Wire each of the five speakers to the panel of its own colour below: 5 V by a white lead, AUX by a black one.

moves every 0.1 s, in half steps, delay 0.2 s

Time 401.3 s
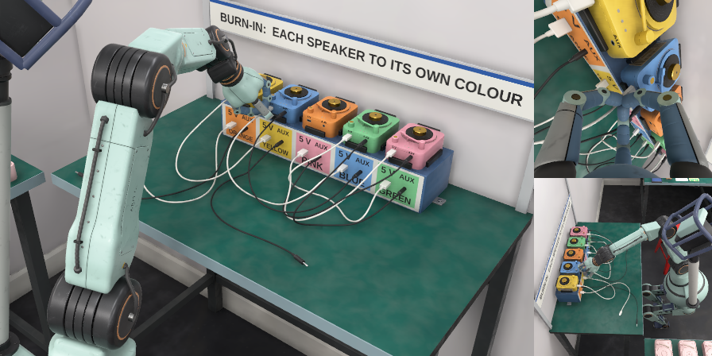C533 R498676596548577542588456482000t500491633i505503632m492505633e446608487

R498498497t500504497i497498498m505496496
R494496492t500500498i501500499m501498497
R491488487t500494499i507504501m496502499
R487478482498500501500t500495500m496502500
R475466471492500506500t500492501i508505502m493504501
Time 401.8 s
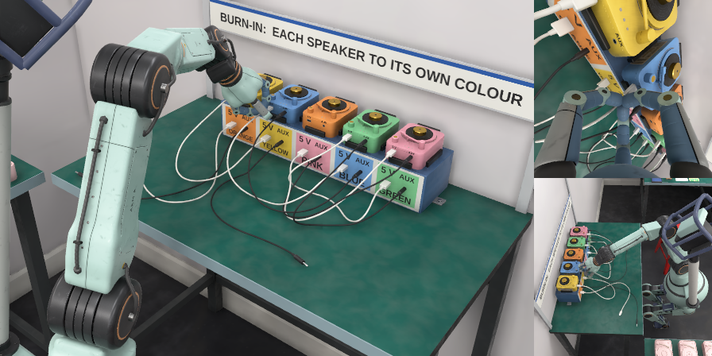C533 R496674594548577542588456482002t500490632i507504631m492505632e445607485

R459460460487498512500
R443478465488484514500t500497500i504502500
R431502476493470510500
R424516480494464509500
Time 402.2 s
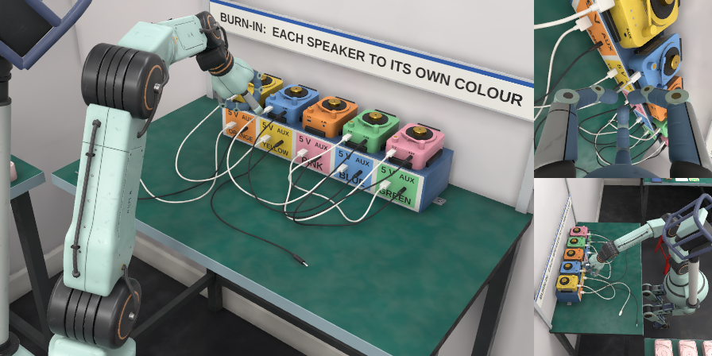C533 R488668587540583539591460490018t500483633i514508633m486508633e443604479

R426520482495464511500
R427522484495464511500
R427520484495464511500
R427520484495464511500
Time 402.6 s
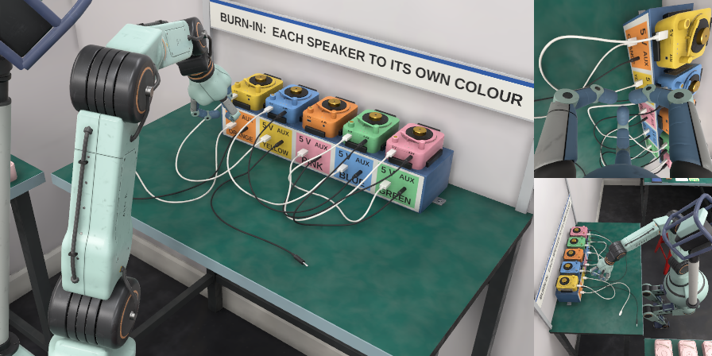C533 R471672584524587544593466516019t500483633i515509633m485509633e442602471

R426520482497462510500
R427520484496462508500
R424520483497462507500
R426520482497462507500
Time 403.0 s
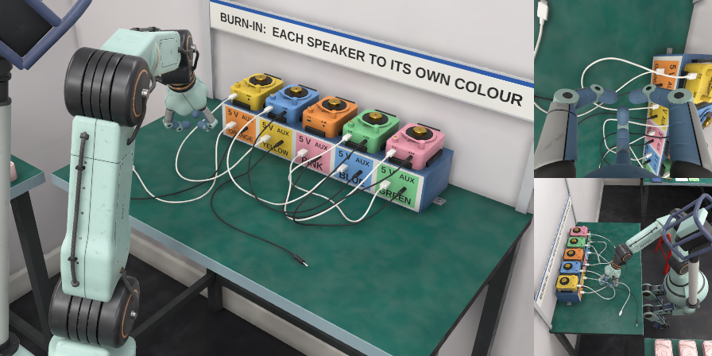C533 R454677580506589546586473542019t500483633i515509633m485509633e441601467

R427518481496462505500
R424518480496462505500
R424518480498462504500
R426518479500462503500
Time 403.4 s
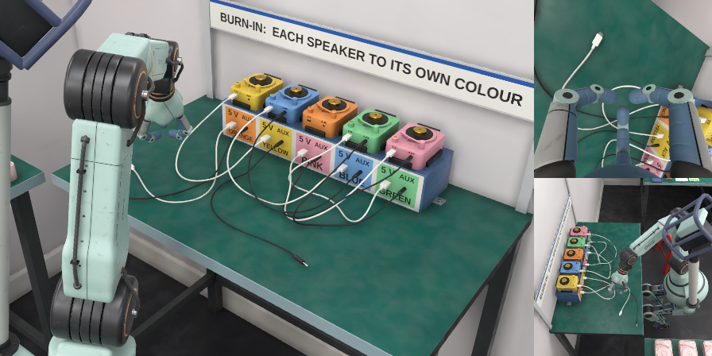C533 R437681576490590543572476566019t500483633i515509633m485509633e441601465

R425518478500462503500
R425516478500462503500
R425516478498462501500
R426516479500462500500
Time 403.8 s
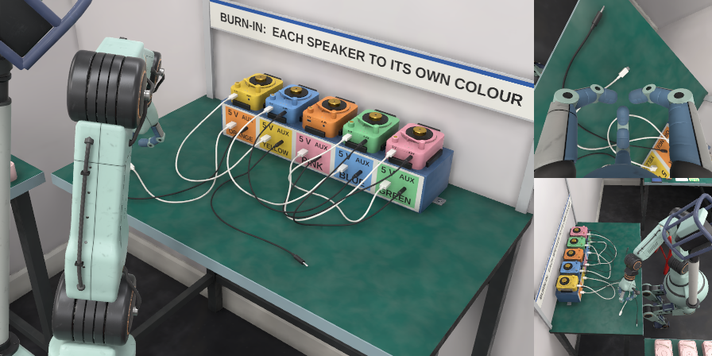C533 R420685571477590538550477584019t500483633i515509633m485509633e442601465

R427522481501462502500
R437538484500468503500
R448554486498474501500
R471554491
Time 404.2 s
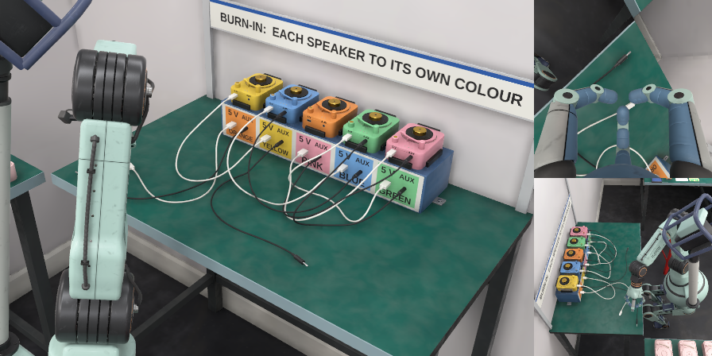C533 R404691567468590531526477594019t500483633i515509633m485509633e442602469

R490544497500496500500
R500524500
hold
R502500499
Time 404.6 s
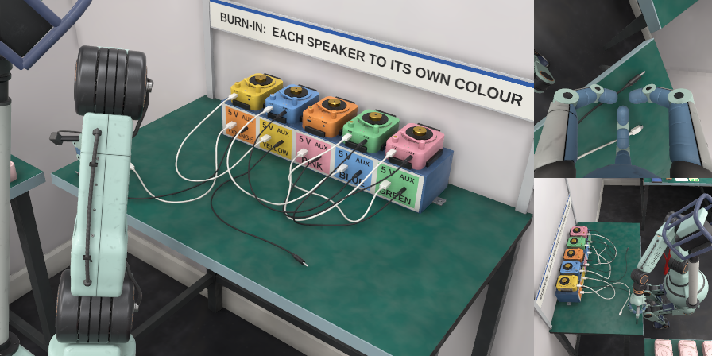C533 R400700566466590528520478595019t500483633i515509633m485509633e441602474

hold
R498500501
R487504509
R474510519
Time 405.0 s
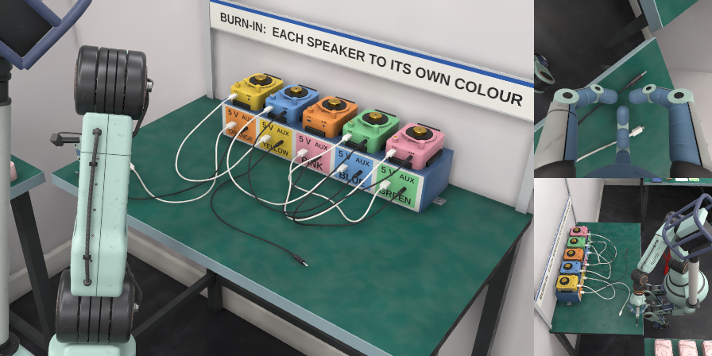C533 R400700566466590528520478595019t500483633i515509633m485509633e441602474

R471518521
R474522516500500503500
R484522509
R495518503
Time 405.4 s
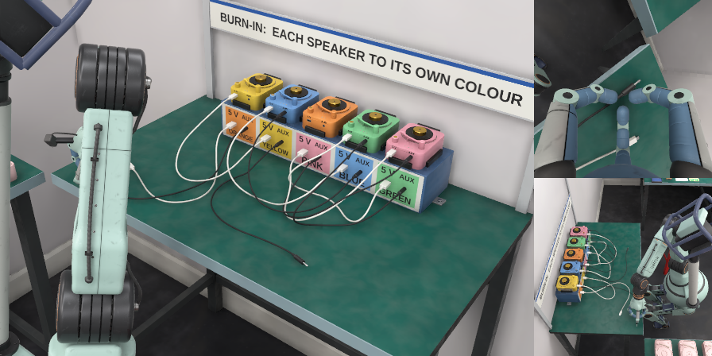C533 R395703570466590528520478595019t500483633i515509633m485509633e439604480

R500512500
hold
hold
Rt500504501i496498500m503497501
R500502500
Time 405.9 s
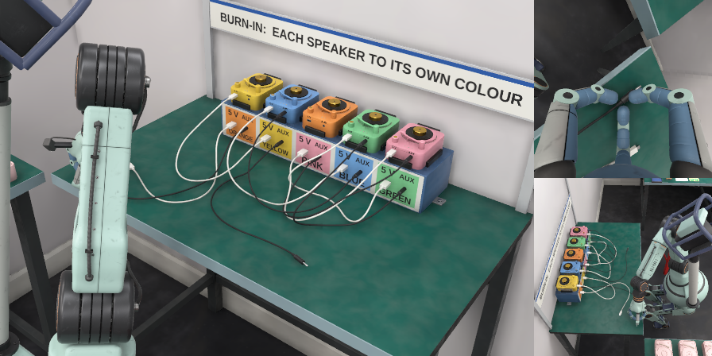C533 R394705570465590528520478595018t500483632i515509633m486509632e439604481

Rt500504501i496498500m503497501
Rt500504500i496497500m503498500
R500504500t500501499i497498499m502499499
Rt500503498i495497497m505497497
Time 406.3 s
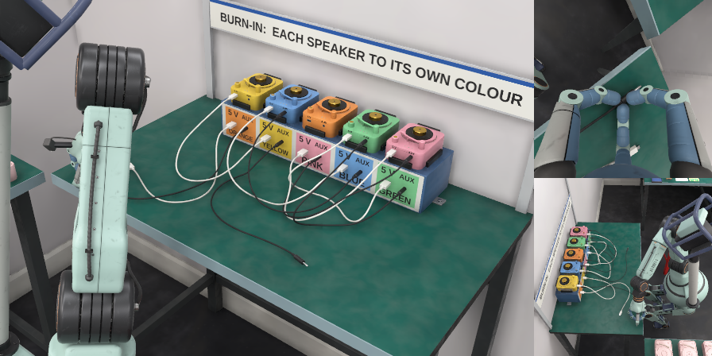C533 R394705570465590528520478595009t500488633i511507632m490506633e439604481

Rt500504497i493496496m507496495
hold
Rt500505497i496498499m507496495
Ri499499501m506495495
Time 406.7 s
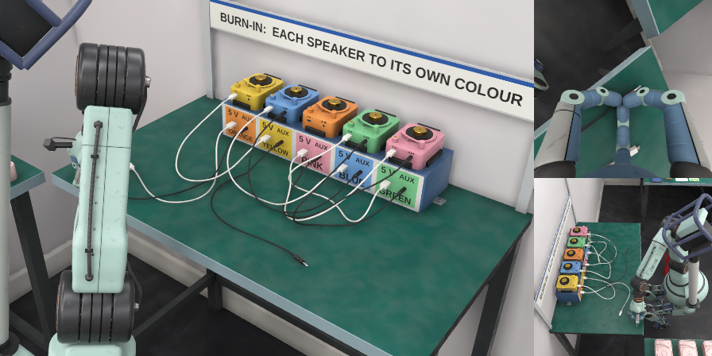C533 R394706570465589528520478595002t500490632i506503628m491506632e439604482

R500496500i497499500m506496496
R500488500
R502476499t500503498i499500500m504497497
R503468498
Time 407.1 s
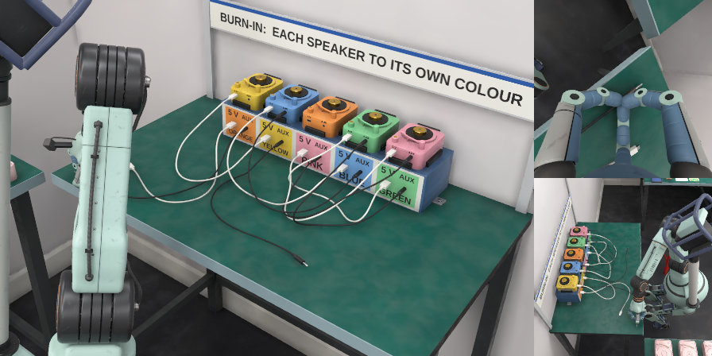C533 R394705570465590528520478595001t500490632i506503629m492505632e439604481

R504466495
R505468497
R503480498
hold
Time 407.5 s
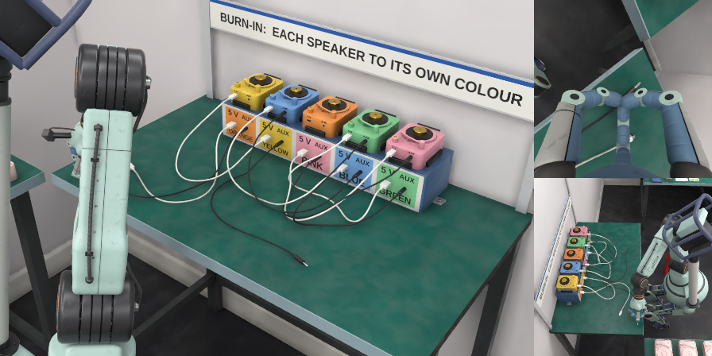C533 R395698569465590528520478595001t500490632i506503629m492505632e440603477

hold
hold
R508482494
R519462486
R534440478500502500500
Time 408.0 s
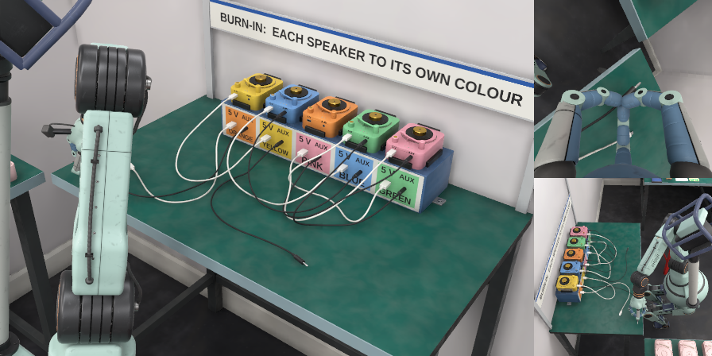C533 R395696569465590528520478596001t500490632i506503629m492505632e440603475

R547428473500506500500
R569434475500516500500
R583450482499524498500t500504498i497499499m506496496
R590468492499532498500i497498499
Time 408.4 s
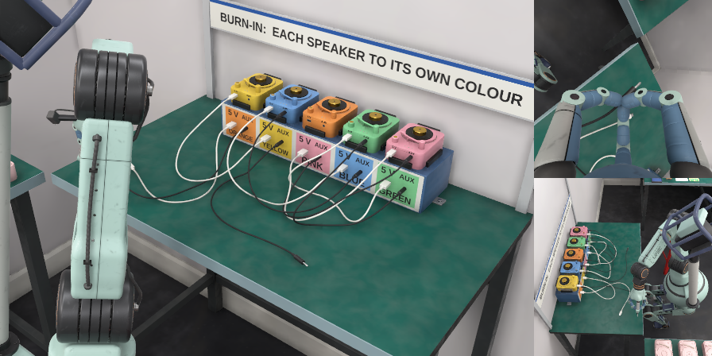C533 R404683564466589530524478595001t500490632i506503629m492505632e443601462

R593486500499536498500t500505497i496498498m507495495
R591496503499538498500
R591496503499538498500
R593496502500538497500
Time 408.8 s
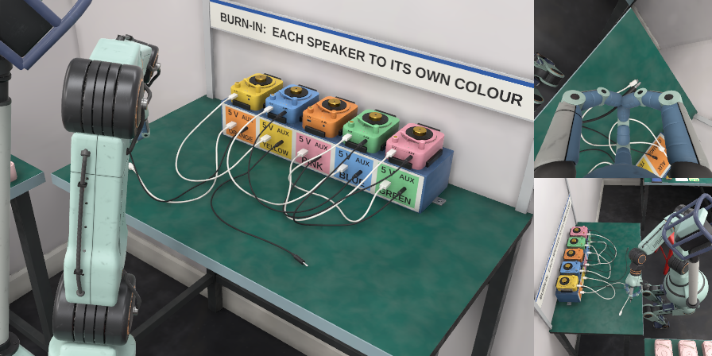C533 R424677563474590536546478586001t500491632i506503630m492505632e441600455

R591496503500538497500
R590496502500538497500
R590494502500538497500
R594494501502540499500
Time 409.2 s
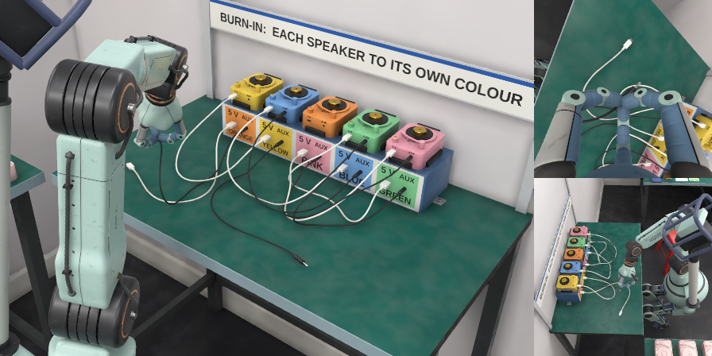C533 R444676563486590542568478570001t500491632i506503630m492505632e438599453

R592494501502538499500
R590494502502538499500
R589494500503538498500
R590492499502538496500
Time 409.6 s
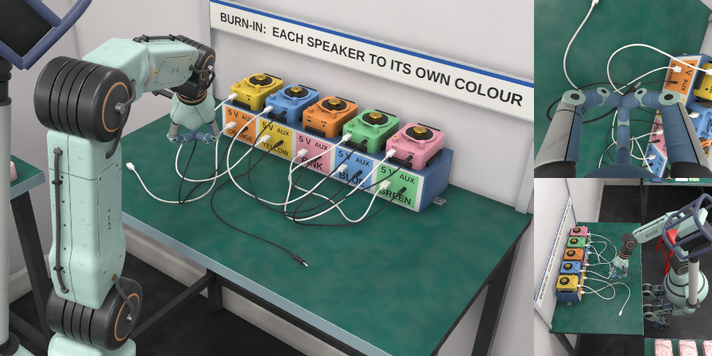C533 R465674563498589545585477547001t500491632i506503630m492505632e436599455

R592492498502538496500
R592492498503538498500
R592492498503538498500
R592492498505540497500
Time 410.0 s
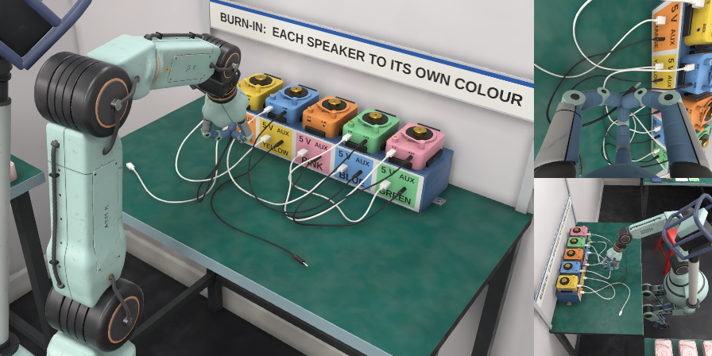C533 R485672562512588546595476521001t500491632i506503630m492505632e436600460

R590492499505538497500
R589492500503536498500
R587496501503536498500
R571514513503526498500
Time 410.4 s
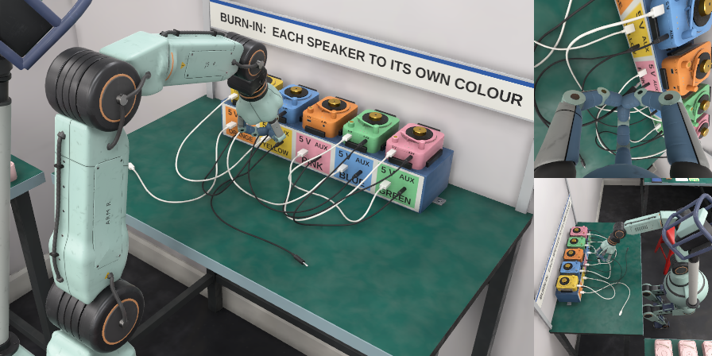C533 R506670562526587543596475493001t500491632i506503630m492505632e439601467

R554530528503514498500
R536528533
R523518528t500504498i498499500m505496497
R510508515499500498500
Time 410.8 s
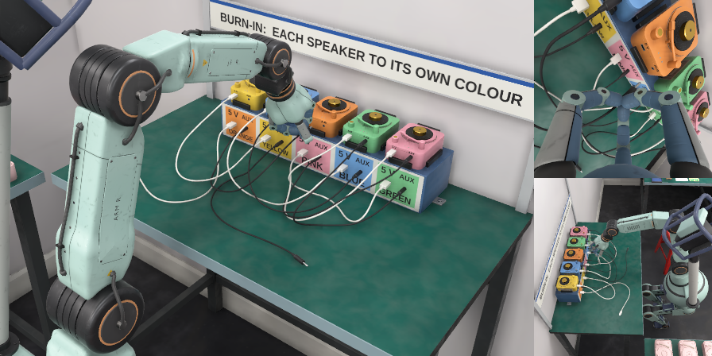C533 R520674565533586540594475477001t500491632i506503630m492505632e446604475

Ri498499499m505496496
R498500501
hold
hold
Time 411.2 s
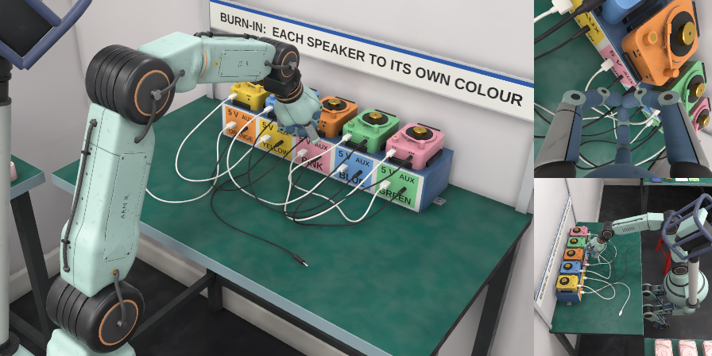C533 R523675568534586539594474477001t500491633i506503630m492505633e447604477

hold
R505498504
R510498507
R511500509
R509500509
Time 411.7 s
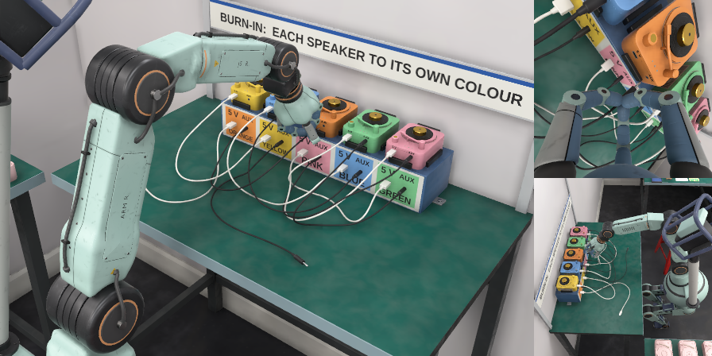C533 R523675569534585539594474477001t500491633i506503630m492505633e448605478

R505500506
R503500505
R505502504
R505502504
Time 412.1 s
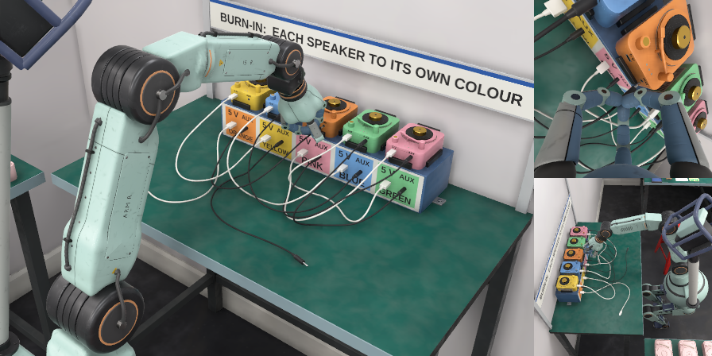C533 R525675570534586539594474477001t500491633i506503630m492505633e449606479

R505500506
R505500506
hold
hold
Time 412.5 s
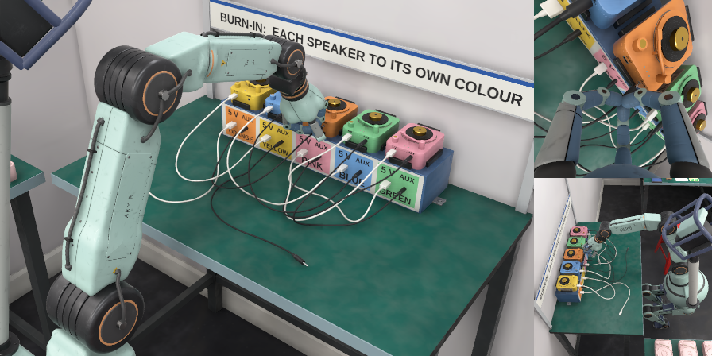C533 R526675571534585539594474477001t500491633i506503630m492505633e450606480

hold
Rt500507495i494497496m509494493
R501502502t500510493i491495493m512492489
R503502505m513492489
R506500508i491495493
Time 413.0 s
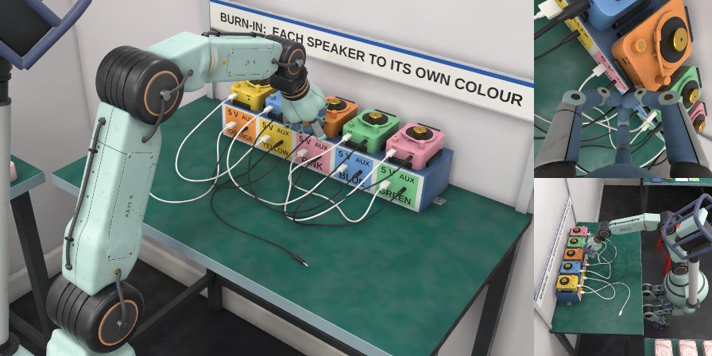C533 R526676571534585539594474477000t500491633i505503630m492505633e450606481

R507500510
R508500511t500511492i489494491m514491487
R509500513t500512491i488493490m516490486
R509502513t500513490i486492488m518489484
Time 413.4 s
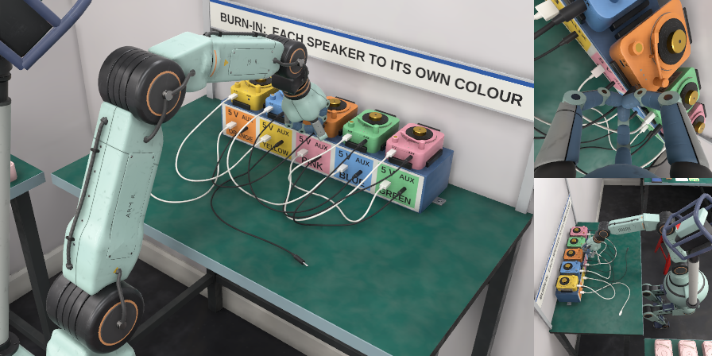C533 R527676573534585539594474477000t500491633i505503630m492506633e451607482

R510500515
R513500515m518489484
R513502515
hold
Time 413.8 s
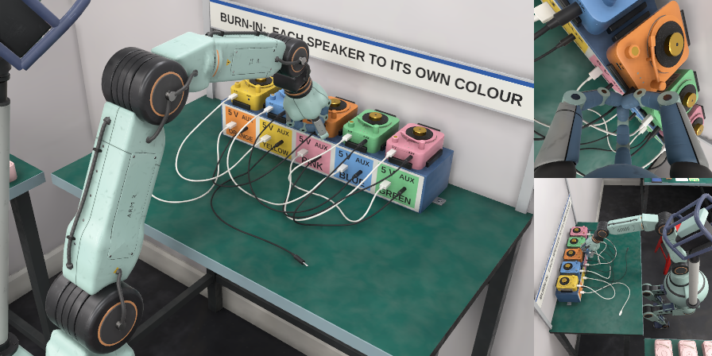C533 R528675574533586539594474477000t500490633i504502630m491504633e452608483

Ri488493489
hold
R509502513t500514491i490494491m517492486
R506502508t500511493i492496494m515493489
R501500502t500510494i494497495m512494491
R499500498t500508495i496498496m511495492
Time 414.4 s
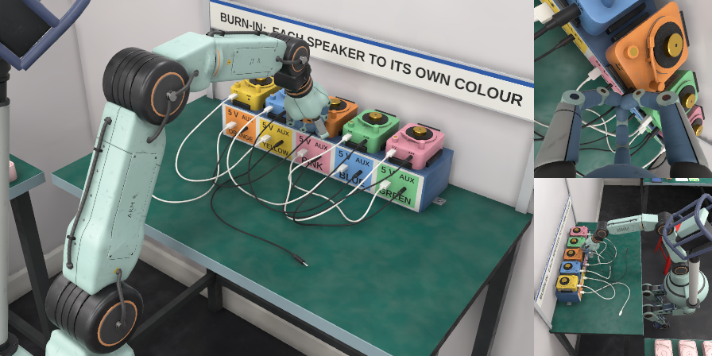C533 R528675574534586539594474477000t500490633i504502630m491504633e452608483

R497502495i497498497m509496493
R497502495t500506496i497498498m508496494
Rt500504497i499499499m505496496
Rt500504498i499499500
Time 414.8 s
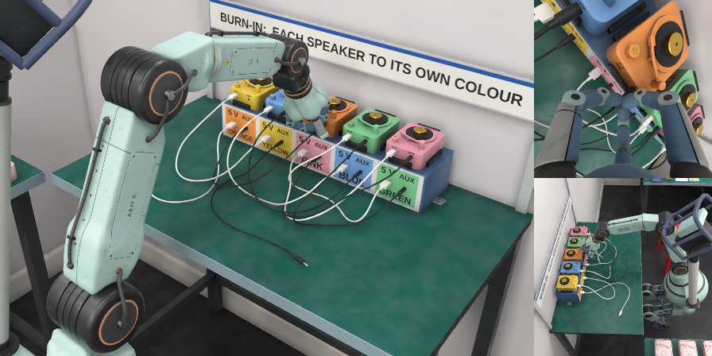C533 R527676573534585540594474477000t500491633i505503630m492505633e451607482

Rm505497497
Rt500503498m504497497
hold
R500500497i499500500
R498500497t500500499i502501501m501498498
R494496492t500495499i507504501m495501499
R491486487t500493500i508504502m494502500
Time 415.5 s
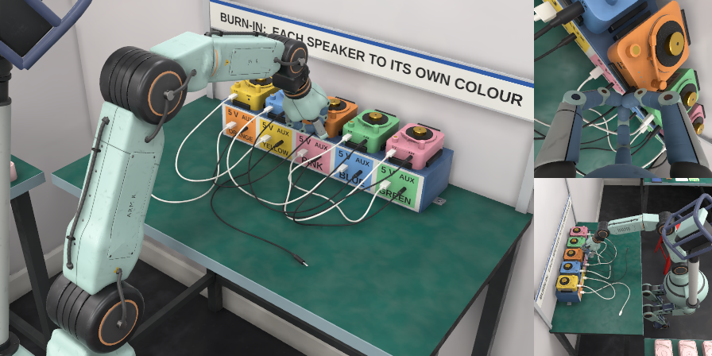C533 R527676573534585539594474477001t500491633i506503631m492506633e451607482

R485474479t500493500i508504501m493504500
R475462469m496503500
R455468471500492500500t500498500m497502500
R428488485498480501500t500499500i501501500
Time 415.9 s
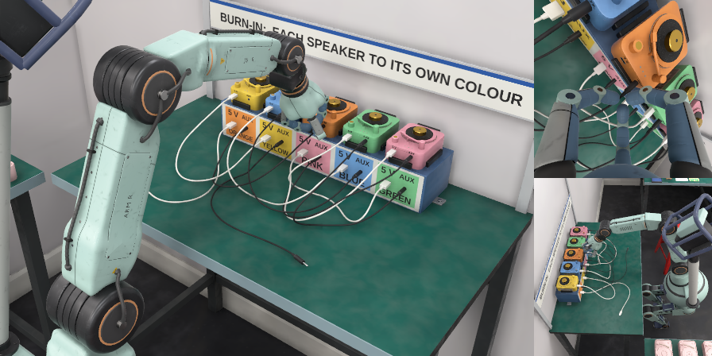C533 R524672569534585539594474477015t500484633i514507632m487508633e447604477

R413508499495470503500
R410518508495466503500
R408524512495464503500
R411524513494464502500
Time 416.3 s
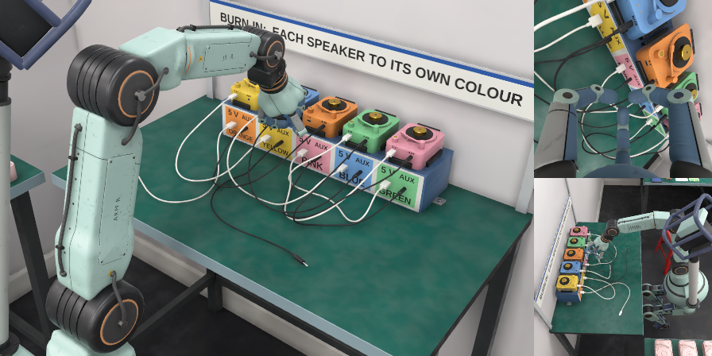C533 R508670567526586543596474493019t500483633i515509632m485509633e441601469

R408524512495462503500
R409522511495464503500
R409522511497464502500
R408522512497464502500
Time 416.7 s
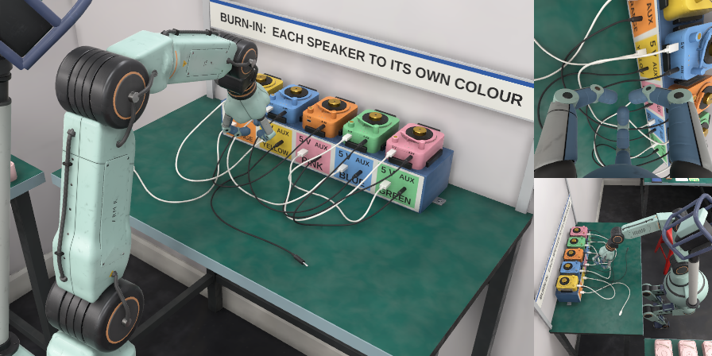C533 R488675570513588545595476520019t500483633i515509632m485509633e440601466

R408520509497464502500
R410520508500464503500
R410520508500464503500
R407522508498464501500
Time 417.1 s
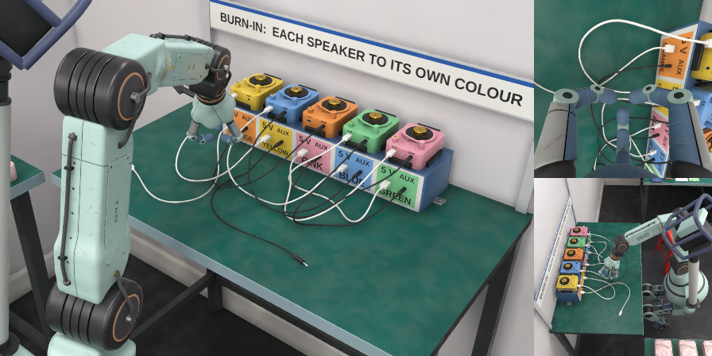C533 R467680572501590544586477546019t500483633i515509632m485509633e440600464

R409520507498464501500
R406518506500464503500
R407518505501464502500
R406520506501464502500
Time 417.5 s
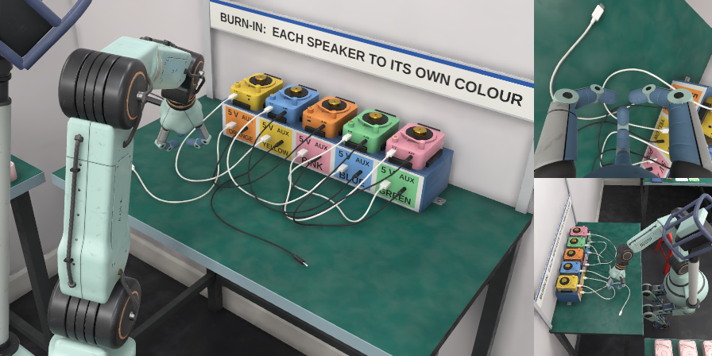C533 R446685574489590542571478567019t500483633i515509632m485509633e441601466

R417532505500468503500
R435550505498474501500
R461556504500482500500
R481548501
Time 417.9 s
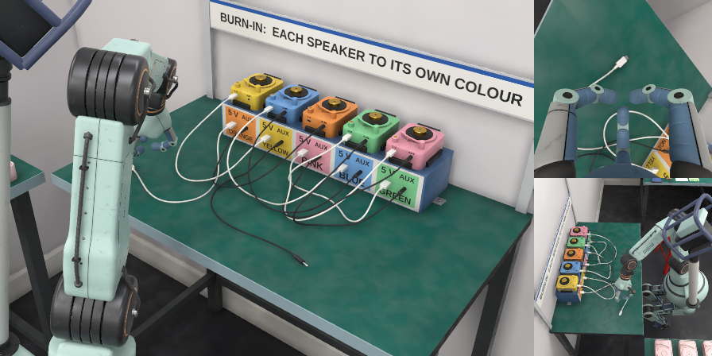C533 R427691575478590538552478583019t500483633i515509632m485509633e442602472

R496532498
hold
hold
hold
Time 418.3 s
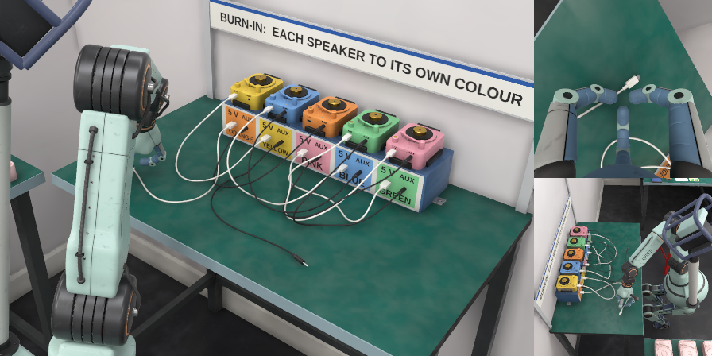C533 R423700575476590537547478585019t500483633i515509632m485509633e442603475

R491506514
R483512524
R481518526498500501500
R487522519
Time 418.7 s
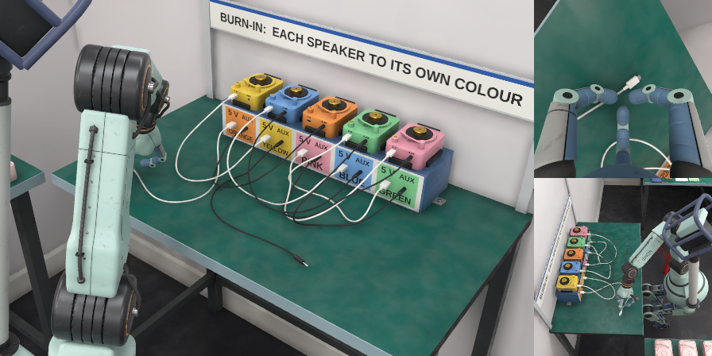C533 R422701577476590537547478585019t500483633i515509632m485509633e441604478

R493522510
R497518502
R500508500
hold
